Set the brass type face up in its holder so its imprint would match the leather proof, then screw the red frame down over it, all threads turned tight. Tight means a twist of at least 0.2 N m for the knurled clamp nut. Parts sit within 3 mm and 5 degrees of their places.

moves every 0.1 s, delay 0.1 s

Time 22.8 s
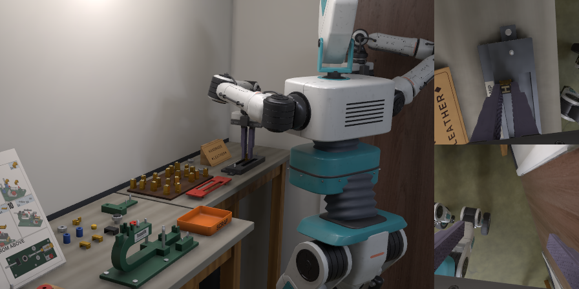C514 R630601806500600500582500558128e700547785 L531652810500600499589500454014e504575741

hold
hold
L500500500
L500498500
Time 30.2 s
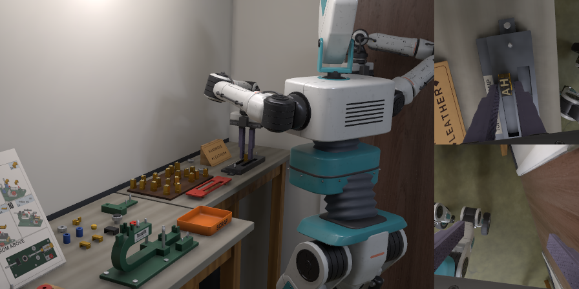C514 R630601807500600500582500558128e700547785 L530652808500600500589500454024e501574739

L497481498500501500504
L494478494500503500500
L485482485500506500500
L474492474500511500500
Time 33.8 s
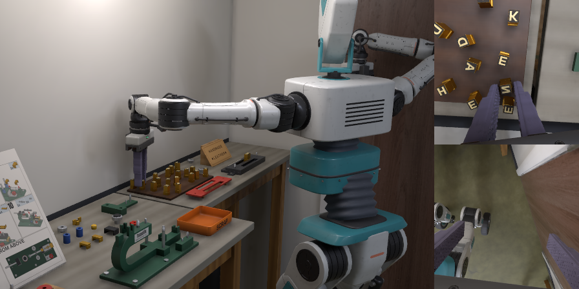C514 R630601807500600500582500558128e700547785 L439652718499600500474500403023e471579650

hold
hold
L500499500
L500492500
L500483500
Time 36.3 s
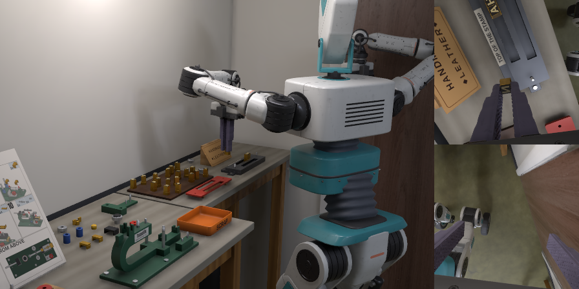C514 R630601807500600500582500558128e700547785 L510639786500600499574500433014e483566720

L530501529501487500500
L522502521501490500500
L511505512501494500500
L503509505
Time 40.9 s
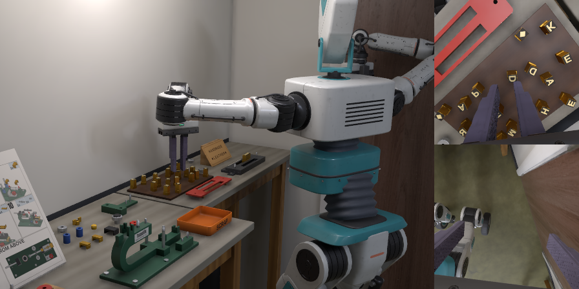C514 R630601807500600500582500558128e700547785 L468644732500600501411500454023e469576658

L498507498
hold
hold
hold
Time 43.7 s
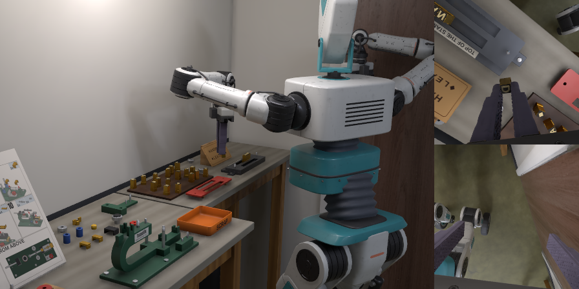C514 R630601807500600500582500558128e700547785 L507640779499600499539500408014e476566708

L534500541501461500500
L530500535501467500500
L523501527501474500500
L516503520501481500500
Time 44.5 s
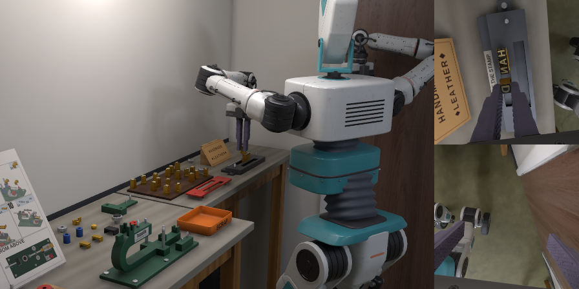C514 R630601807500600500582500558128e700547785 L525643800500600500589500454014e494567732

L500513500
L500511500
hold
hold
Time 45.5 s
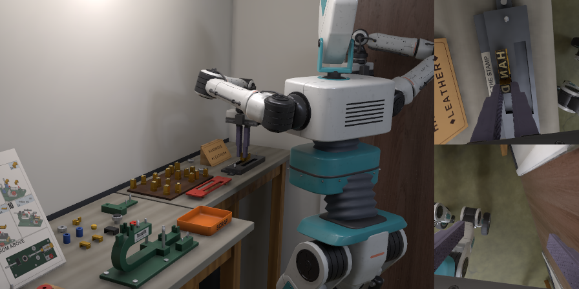C514 R630601807500600500582500558128e700547785 L525649800500600500589500454014e494570733

L501507501500500500500
L501508502
L502507504
hold
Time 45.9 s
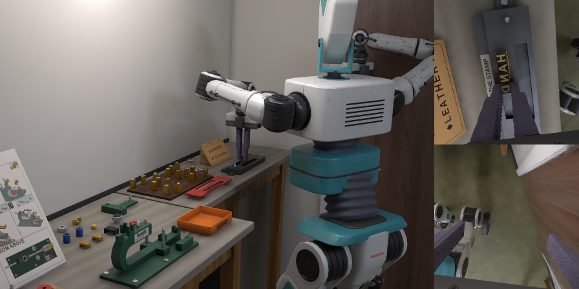C514 R630601807500600500582500558128e700547785 L526652801500600500589500455014e494572734

L501501502
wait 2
L501501502501500500510
L501501502501500500505
hold
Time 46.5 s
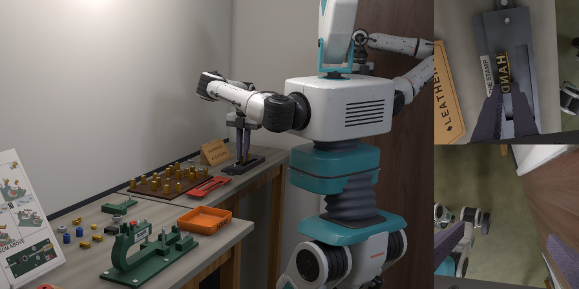C514 R630601806500600500582500558128e700547785 L526652801500600500589500454014e495572734

hold
hold
hold
L500496499
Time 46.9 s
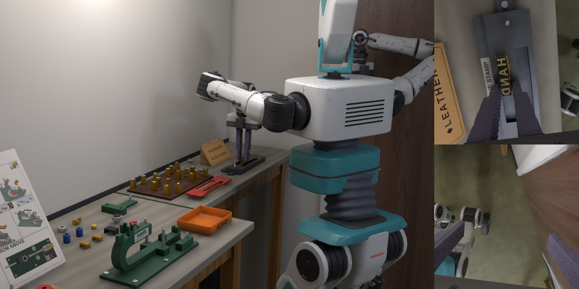C514 R630601807500600500582500558128e700547785 L526652802500600500589500454019e495572734

L499489500
L497482499500500500505
L494477496500499500500
L486481489500498500500
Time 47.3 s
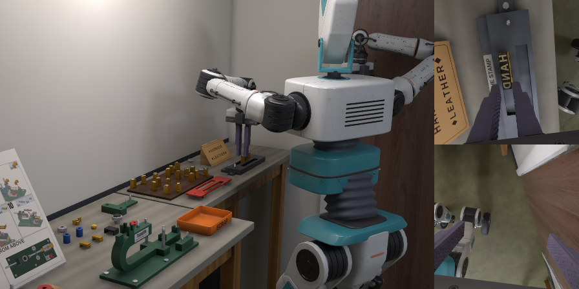C514 R630601807500600500582500558128e700547785 L525647801500600500589500455019e494570733

L473491480500497500500e479491477
L462499472499496499500e473494469
L455501468499495499500
L453501466500494500500
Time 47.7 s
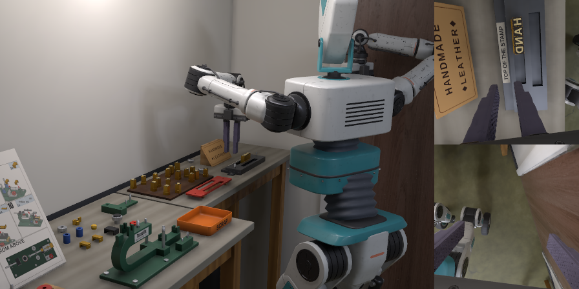C514 R630601807500600500582500558128e700547785 L514643793500600500591500459024e486566724

L453501465500494501500
L453501465499495500500
L452501465499495500500
L452501465499495500500
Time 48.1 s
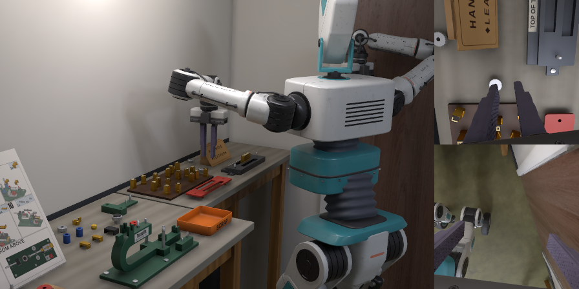C514 R630601807500600500582500558128e700547785 L490643776500600501595500468024e474567705

L453500466499495500500
L454501467500495501500e492502464
L456501468500495501500e495500467
L462501472499495500500
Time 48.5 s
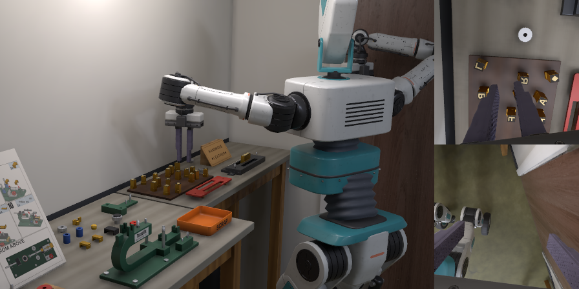C514 R630601807500600500582500558128e700547785 L472644762500600501597500474024e469569687

L470501479499496500500
L481504486
L491507493500499501500
L497507498
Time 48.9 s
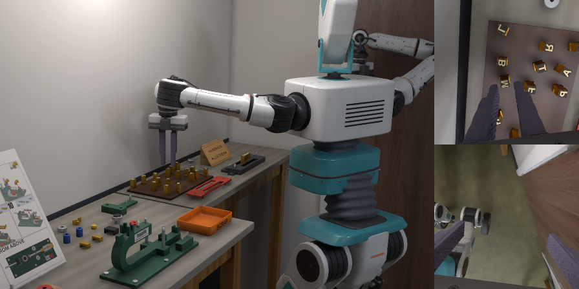C514 R630601807500600500582500558128e700547785 L458645752500600500598500480024e468570678

hold
hold
hold
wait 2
L500507500
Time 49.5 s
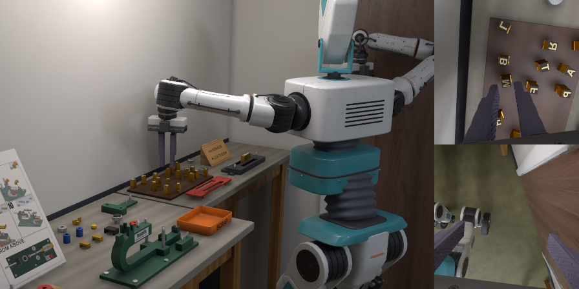C514 R630601807500600500582500558128e700547785 L458646752500600500598500480024e468571677

L500513500
L500515500
L500513501500500500476
L500507500
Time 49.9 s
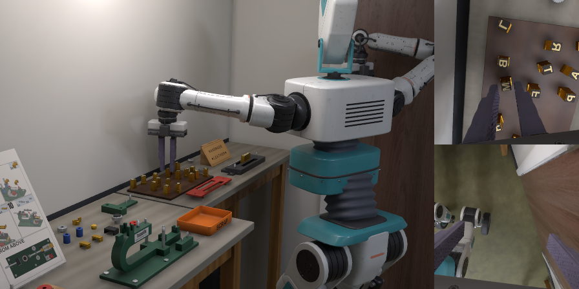C514 R630601807500600500582500558128e700547785 L458651752500600500598500480024e468572678

L500502500
hold
hold
hold
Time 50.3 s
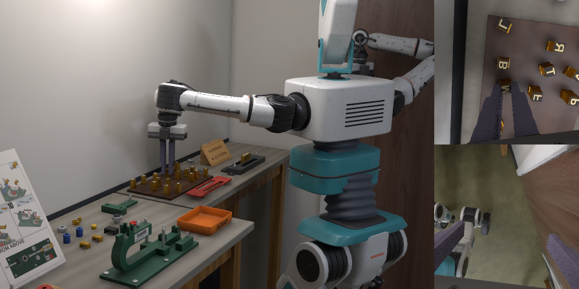C514 R630601807500600500582500558128e700547785 L458653752500600500598500480014e468573678

L500499500
L500493500
L500484500
L501474501
L504469503499501500500
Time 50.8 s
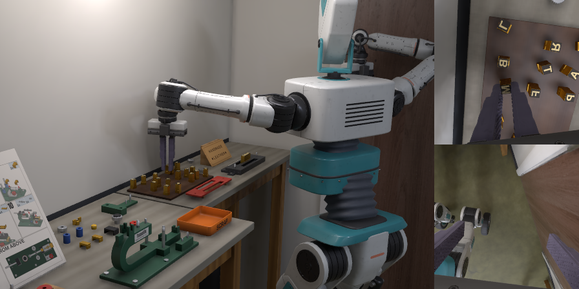C514 R630601807500600500582500558128e700547785 L458649752500600500598500480014e468572678

L514477509499502500500
L525489517500503500500e502491515
L536497525500504500500e504490524
L545499531500505500500
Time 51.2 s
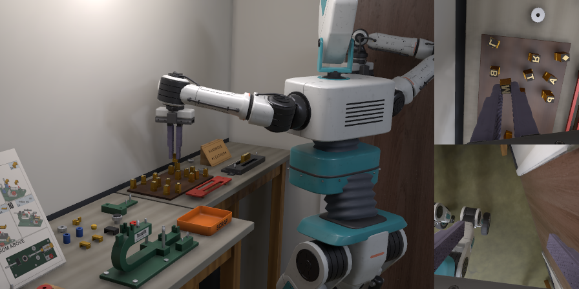C514 R630601807500600500582500558128e700547785 L464640756500600500597500477014e468568681

L549500533500506500500
L549500534501506499500
L549500534501506499500
L549500533500506500500
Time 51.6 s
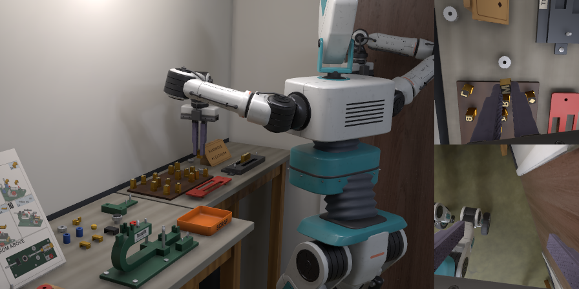C514 R630601807500600500582500558128e700547785 L488639772500600500595500468014e472565697

L549500533500506500500
L548499534501506499500e523496540
L546500532501505499500
L542500529501505500500
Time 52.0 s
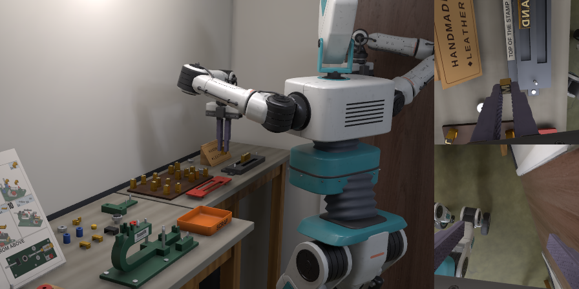C514 R630601807500600500582500558128e700547785 L509639787500600499591500460014e481564716

L534502523501504500500
L525503517501503500500
L513506509
L504509503
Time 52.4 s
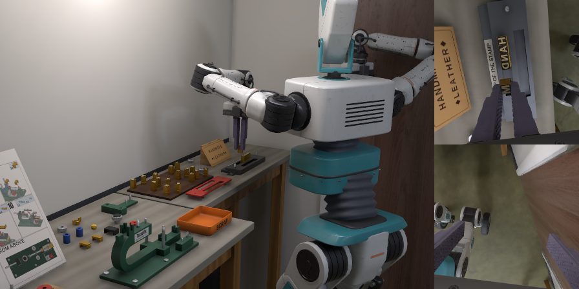C514 R630601807500600500582500558128e700547785 L523641797500600500589500454014e491565729

L501512501
L500514500
L500513500
L500510500
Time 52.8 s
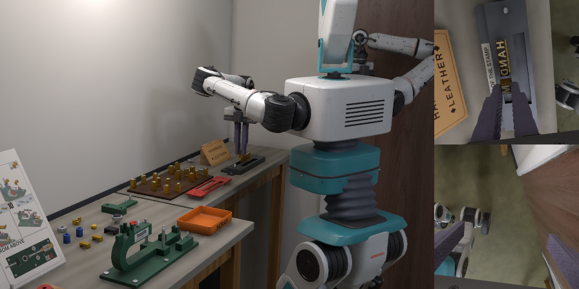C514 R630601807500600500582500558128e700547785 L524646797500600500589500455014e491568730

L500506500
hold
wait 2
L500500501
L501501501
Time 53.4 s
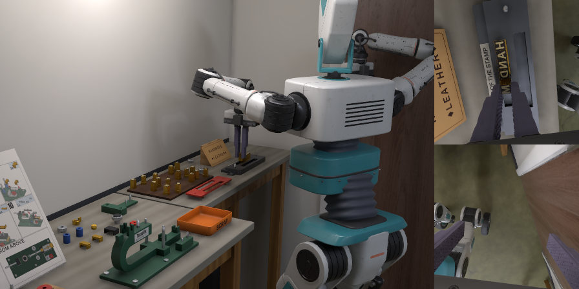C514 R630601807500600500582500558128e700547785 L524648797500600500589500455014e491569730

L501505501
L501508501
L501508502
L502506503
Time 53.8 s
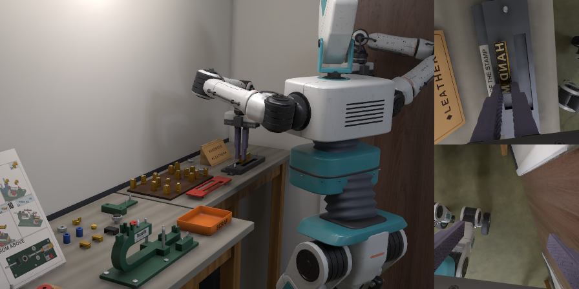C514 R630601807500600500582500558128e700547785 L524650798500600500589500455014e492570731

L501504503
L501501502
hold
hold
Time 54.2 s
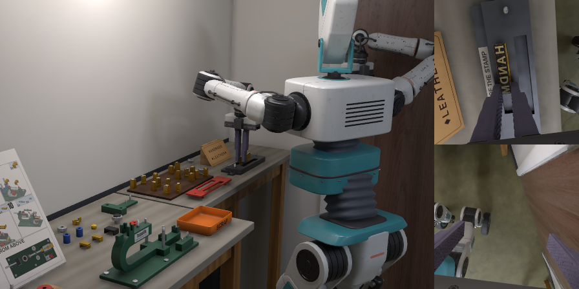C514 R630601806500600500582500558128e700547785 L524652798500600500589500455014e492571732

L501501502500500500510
L501501502500500500505
hold
hold
hold
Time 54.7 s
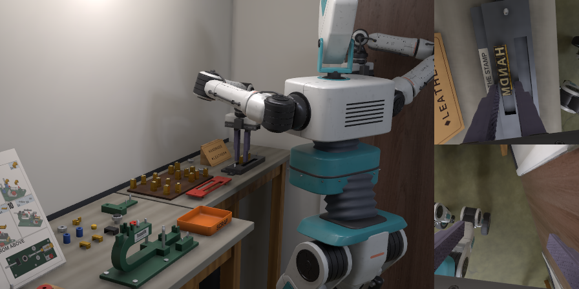C514 R630601807500600500582500558128e700547785 L524652799500600500589500455024e493571732

hold
L500495500
L500487500
L497481497500501500504
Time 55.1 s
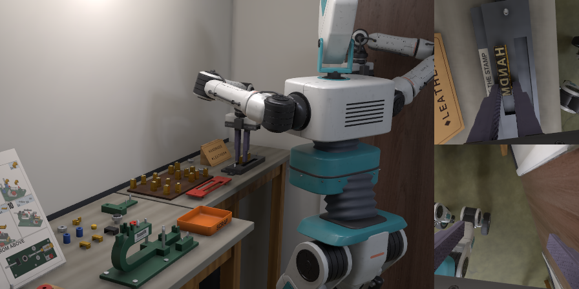C514 R630601807500600500582500558128e700547785 L525652799500600500589500455019e493571732

L493478492500502500500
L484483481500504500500
L473493468500507499500
L465499459500509499500e469495459
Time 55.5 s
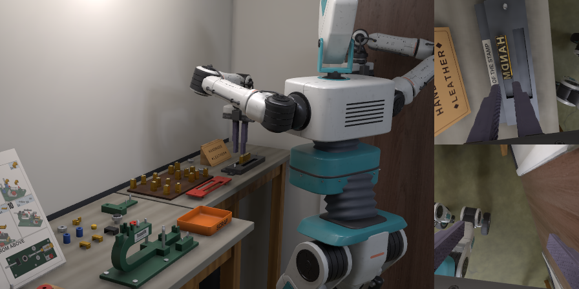C514 R630601807500600500582500558128e700547785 L521643794499600500587500451019e489567727

L461501454500510500500
L459501452499510500500
L459501452499510500500
L460502453499510500500
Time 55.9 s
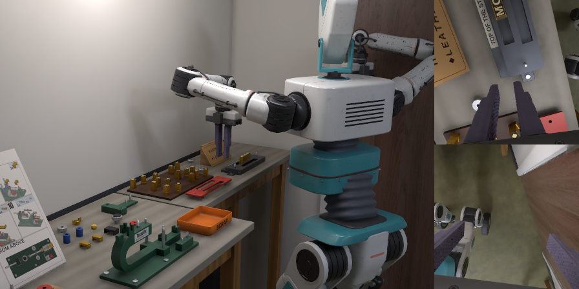C514 R630601807500600500582500558128e700547785 L504643775500600501579500439023e475566705

L461501454499510500500
L465501459499508501500
L472502467499506501500e496503463
L482504479499505500500e499500478
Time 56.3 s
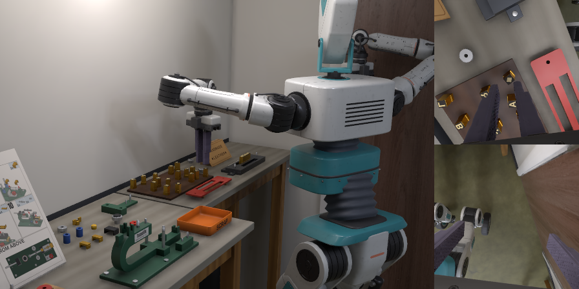C514 R630601806500600500582500558128e700547785 L487644754500600501570501428023e468569681

L491507490e500502492
L497507497
hold
hold
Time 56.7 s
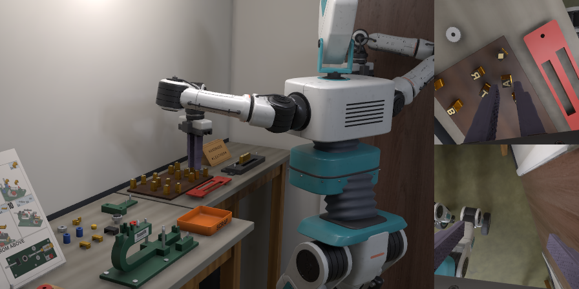C514 R630601807500600500582500558128e700547785 L482646749500600500566500425023e468570675

L500500500
hold
L500504500
L500510500
L499514500
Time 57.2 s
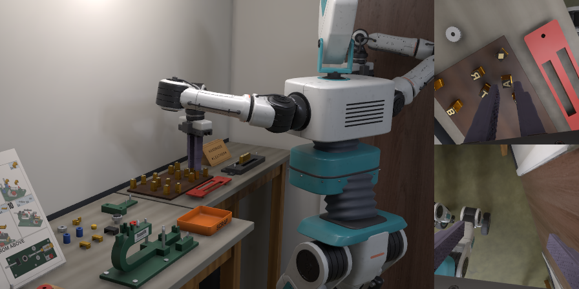C514 R630601807500600500582500558128e700547785 L482646749500600500566500425023e468570675

L499514500
L500510500500500501477
L500505500
L500501500500500500500
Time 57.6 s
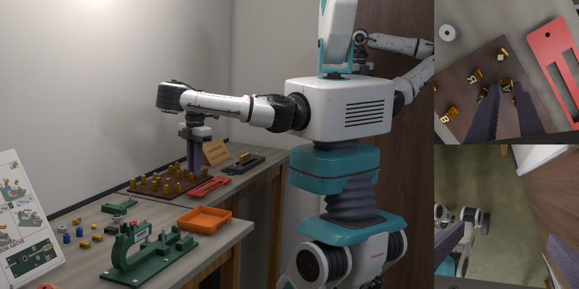C514 R630601807500600500582500558128e700547785 L482653748500600500566500425023e468572676

hold
hold
hold
L500496500
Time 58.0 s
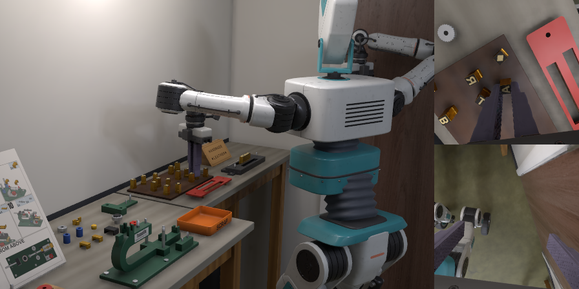C514 R630601807500600500582500558128e700547785 L482653748500600500566500425014e468572676

L500490500
L500481500
L500471501
L505472506500499500500
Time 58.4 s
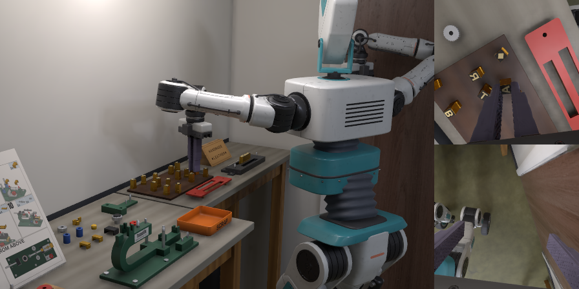C514 R630601807500600500582500558128e700547785 L482648748500600500566500425014e468571675

L513482514500497500500
L522491525500494500500
L531497534500492500500e506490541
L535500540500491500500e510490548
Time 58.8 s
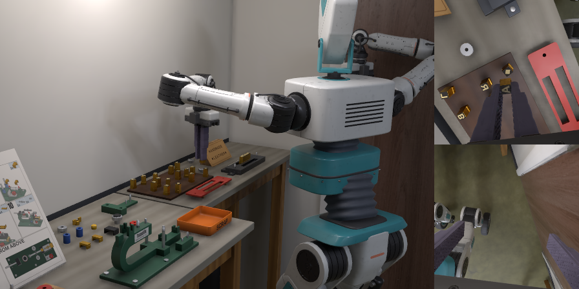C514 R630601806500600500582500558128e700547785 L489639757500600500571500430014e469567682

L537501542500490500500e514493550
L538500542501490499500e517496547
L538500543501490500500e521497546
L536500541501490500500e524497544
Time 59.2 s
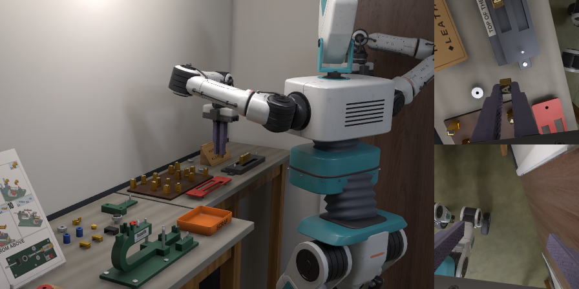C514 R630601807500600500582500558128e700547785 L506640775500600499581500442014e475564705

L533500538501491500500
L528500531501493500500
L522502524501495500500
L513505515501497500500
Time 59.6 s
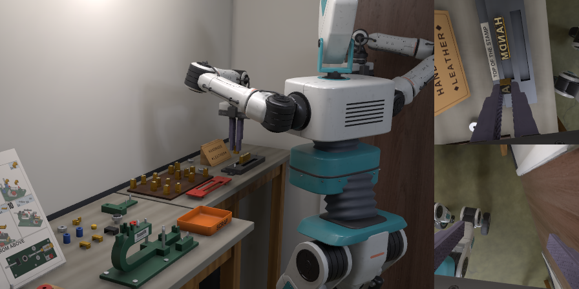C514 R630601807500600500582500558128e700547785 L518640790500600499587500451014e486563723

L505508507501498499500
L501510502
L500512500
L500514499
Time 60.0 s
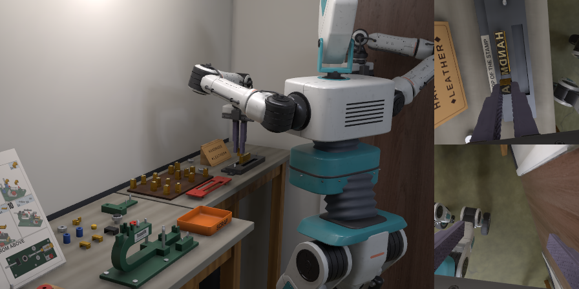C514 R630601807500600500582500558128e700547785 L522644794501600500589500455014e489565727

L499513499
L499508500
L500503500
hold
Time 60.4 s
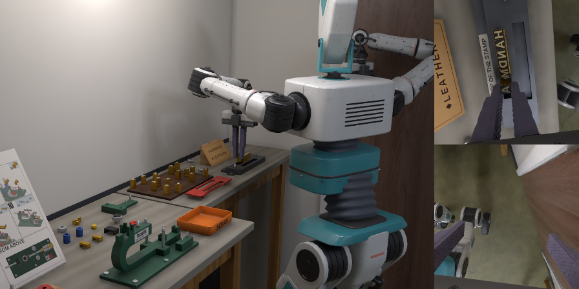C514 R630601807500600500582500558128e700547785 L522648794500600500589500455014e488568727

hold
L501501501500500501500
L502502502499500501500
L502504502
L501507501
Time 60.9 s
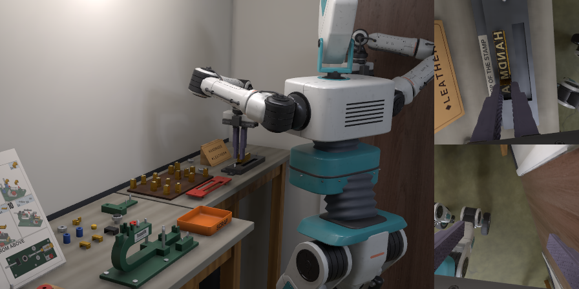C514 R630601807500600500582500558128e700547785 L522649794500600500589500455014e489568728

L501508502
L502507504
L501504503
hold
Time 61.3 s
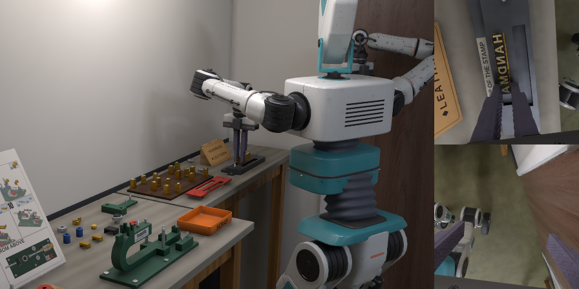C514 R630601806500600500582500558128e700547785 L523652795499600499589500455014e490570730

hold
L501500502501501500510
L501500502501501500505
hold
hold
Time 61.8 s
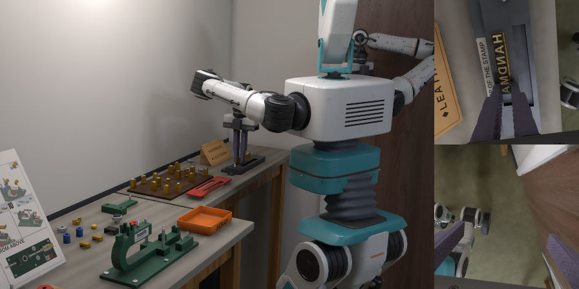C514 R630601806500600500582500558128e700547785 L523652795499600499589500454014e490570730

hold
hold
L500496500
L500489500
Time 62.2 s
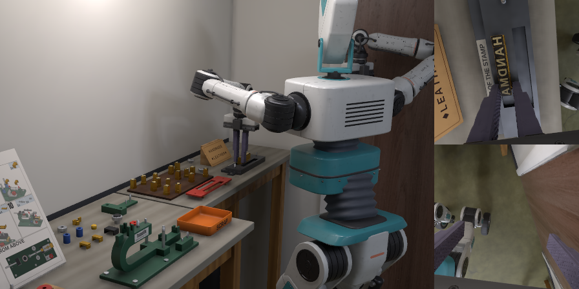C514 R630601807500600500582500558128e700547785 L523652796499600500589501454019e490570730

L499482499500498500505
L496478495500496500500
L490482487500490500500
L480491477500482500500
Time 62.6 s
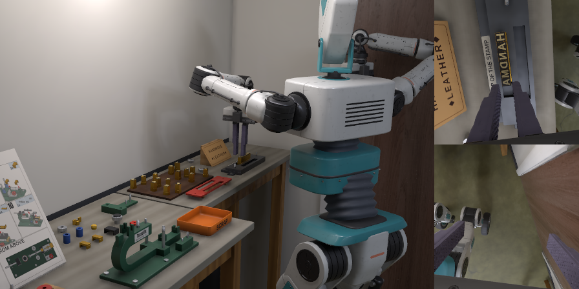C514 R630601807500600500582500558128e700547785 L522644794499600500591501458024e490567728

L471498467500474499500
L465500459500468499500e473492457
L463501455499465500500
L463501455499464500500
